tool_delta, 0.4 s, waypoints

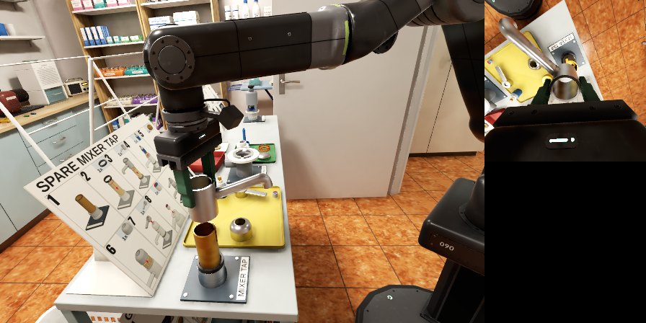R -95 237 372, 0 100 0, -47 0 -88, 55. Camera 1308, -3 45 89, 100 8 0

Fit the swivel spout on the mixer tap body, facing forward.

R506513511500500525490
